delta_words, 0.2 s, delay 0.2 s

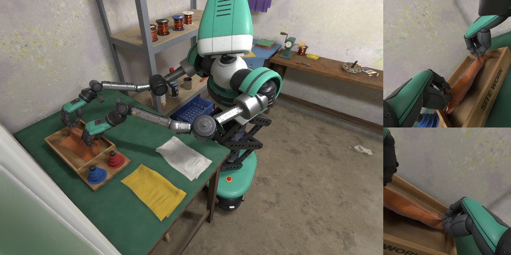R -587 621 691, -29 92 -28, -65 -40 -65, 0, tips 16 43 122, 21 57 125, 4 56 124, -12 52 122, -28 54 110. L -444 617 581, -38 91 -14, 86 41 32, 0, tips 16 -45 122, 21 -58 125, 4 -56 124, -13 -53 122, -27 -55 109. Base. Camera 1488, -1 68 73, 100 1 0

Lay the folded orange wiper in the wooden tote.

R right 3 down 3 away 3 tipaway 1 tipright 1t501510496i500492497m500499499r500500500l500500500 L right 3 down 2 away 3 tipright 1 open 1t501490496i499509497m500501500r500499500l500500500 B500500500
